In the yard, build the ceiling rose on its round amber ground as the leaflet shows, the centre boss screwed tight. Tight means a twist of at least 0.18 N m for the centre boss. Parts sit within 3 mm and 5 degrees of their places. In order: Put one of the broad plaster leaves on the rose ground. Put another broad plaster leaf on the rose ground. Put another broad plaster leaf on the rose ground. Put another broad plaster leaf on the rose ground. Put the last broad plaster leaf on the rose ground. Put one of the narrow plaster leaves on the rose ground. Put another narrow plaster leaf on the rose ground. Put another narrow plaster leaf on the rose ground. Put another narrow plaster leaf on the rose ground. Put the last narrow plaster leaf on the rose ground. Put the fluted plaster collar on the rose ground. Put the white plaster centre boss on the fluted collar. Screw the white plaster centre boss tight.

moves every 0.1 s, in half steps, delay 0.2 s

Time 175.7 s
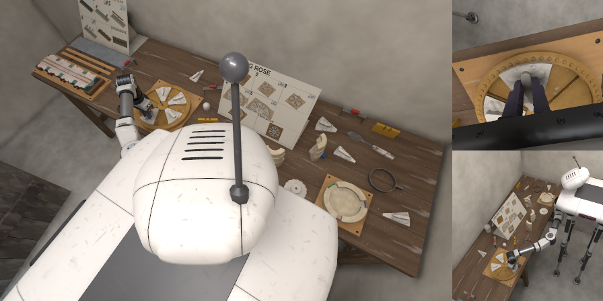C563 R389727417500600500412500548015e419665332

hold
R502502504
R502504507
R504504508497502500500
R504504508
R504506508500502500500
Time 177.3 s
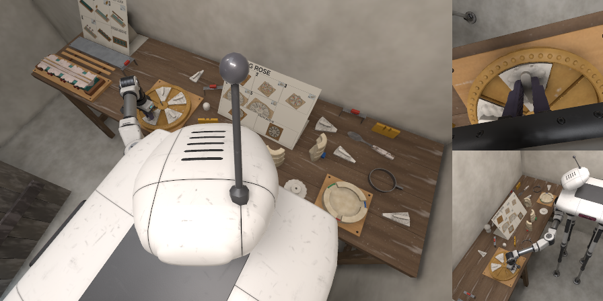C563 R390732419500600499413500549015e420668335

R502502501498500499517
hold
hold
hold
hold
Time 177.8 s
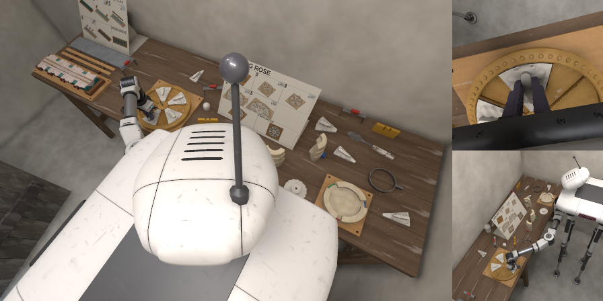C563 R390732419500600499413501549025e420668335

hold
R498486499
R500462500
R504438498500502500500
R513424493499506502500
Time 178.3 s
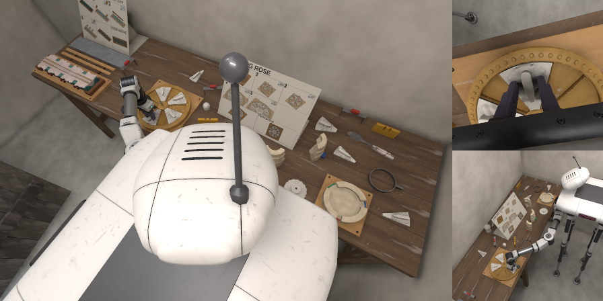C563 R390729419500600499413501549032e421666335

R523430487498508503506
R530448485496508502500e495476478
R524472486
R513490493
hold
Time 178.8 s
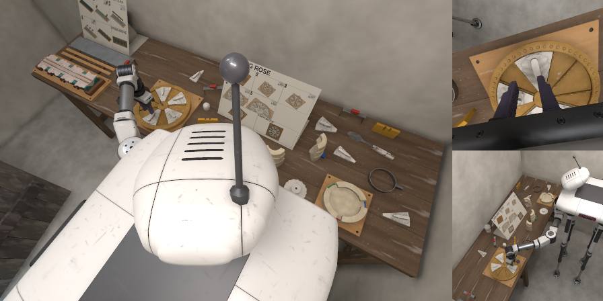C563 R396714417499600497415500553034e419659331

R500500500500502500500
hold
R500500500500500500500
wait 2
B500498500
B498494500
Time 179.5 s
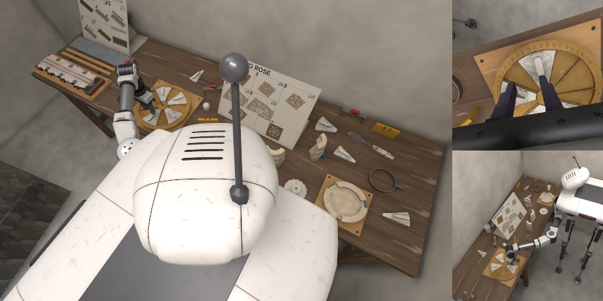C563 R396714416499600497416500554038e419659331

B496487500
B494480500
B492473500
B490467500
B489463500
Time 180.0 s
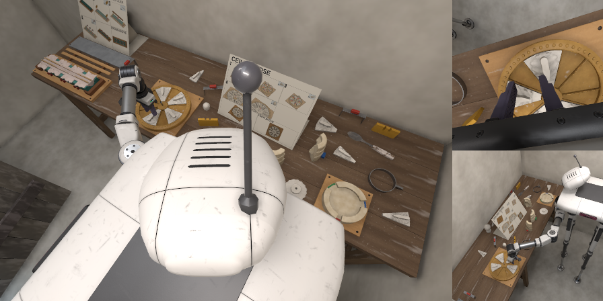C563 R401714411499600497416500554038e425659325

B488460500
B487459501
B487458501
B487458500
B488460500
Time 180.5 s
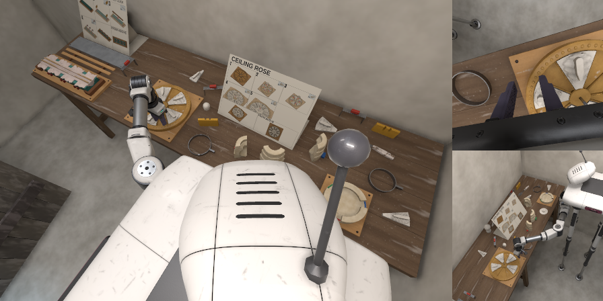C563 R416714395499600497416500554038e439659309

B489463500
B491468500
B492473500
B494479500
B495486500
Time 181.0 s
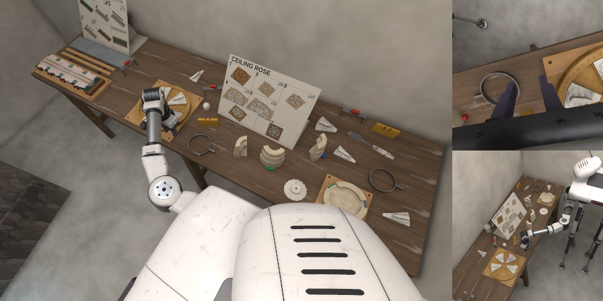C563 R428714382499600497416500554038e452659296

B498493500
hold
hold
hold
hold
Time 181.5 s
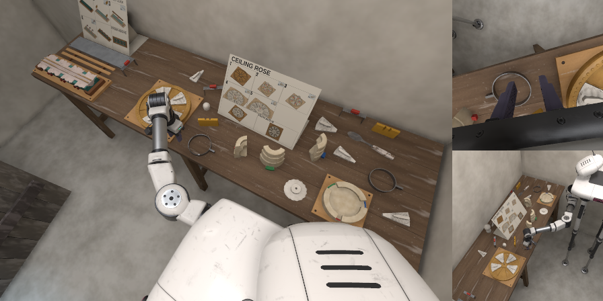C563 R432714378499600497416500554038e455659293

R523482487499504502500
R550462476498510503500
R571446465495516503500
R584442459493518505500
R594446462492520507500
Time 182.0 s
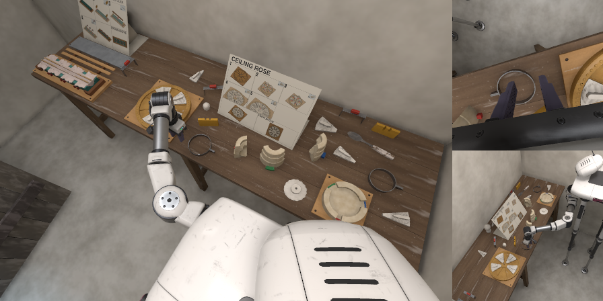C563 R438709375497600496418500557038e454654287

R600454467491522505500
R606462477491522505500
R609468482491524505500
R611474489492524507500
R613480493492524507500e519478533
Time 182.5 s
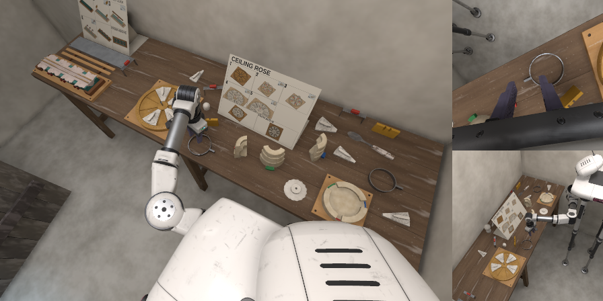C563 R463697367490599491430499571038e455644284

R614484499493526509500e525482546
R614488501493526509500
R613492503493526509500
R612494504493526509500
R611496509494528511500
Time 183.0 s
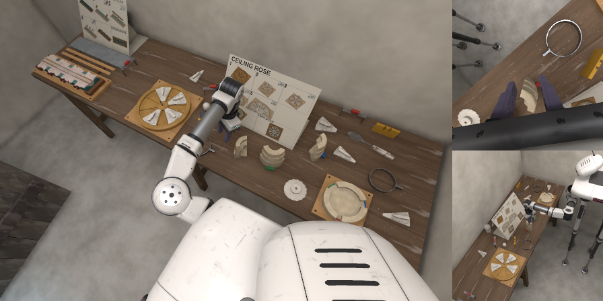C563 R492693366479597488448499585038e462638296

R611498512494528511500
R611498514496528512500
R611498514497528510500
R612498517497528510500
R612500520497526510500e582500573
